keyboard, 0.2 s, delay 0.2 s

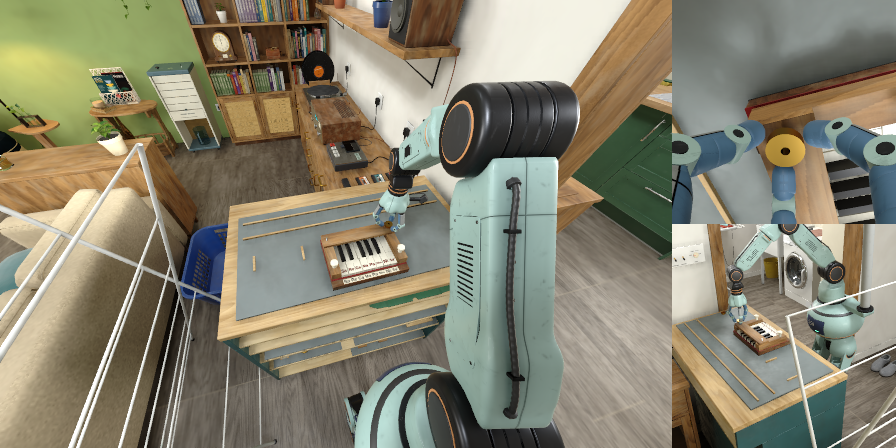R 187 594 525, 0 100 0, -51 0 -86, 32, tips 0 -24 147, 21 12 146, -21 12 146. Base. Head -14 49. Camera 687, 0 75 66, 100 0 0

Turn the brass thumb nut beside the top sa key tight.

> x1
